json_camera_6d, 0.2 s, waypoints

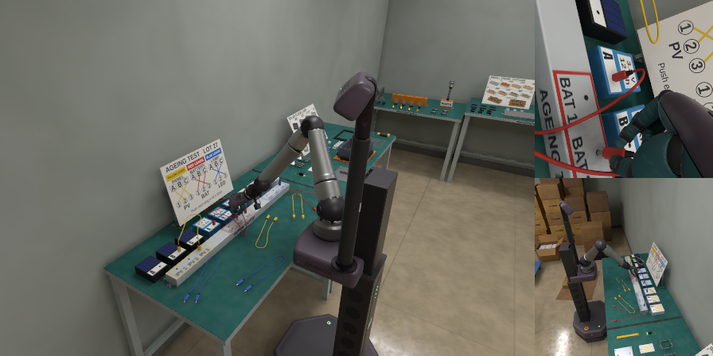R -153 177 1717, -8 66 75, -99 3 -13, 1, tips 13 35 124, 17 56 126, 6 45 62, -10 43 56, -22 42 51. Base. Camera 1040, 0 -88 -47
{"arm": {"position": [-0.153, 0.177, 1.717], "rotation": [0.108, 0.752, -0.651, -0.991, 0.027, -0.134], "gripper": 0.001, "thumb": [0.013, 0.035, 0.124], "index": [0.017, 0.056, 0.126], "middle": [0.006, 0.045, 0.062], "ring": [-0.010, 0.043, 0.056], "little": [-0.022, 0.042, 0.051]}, "base": [0.000, 0.000, 0.000]}

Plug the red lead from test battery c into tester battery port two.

{"arm": {"position": [-0.149, 0.181, 1.711], "rotation": [0.096, 0.754, -0.650, -0.989, -0.003, -0.150], "gripper": 0.000, "thumb": [0.017, 0.051, 0.120], "index": [0.019, 0.039, 0.119], "middle": [0.006, 0.045, 0.062], "ring": [-0.010, 0.043, 0.056], "little": [-0.021, 0.042, 0.051]}, "base": [0.000, 0.000, 0.000]}
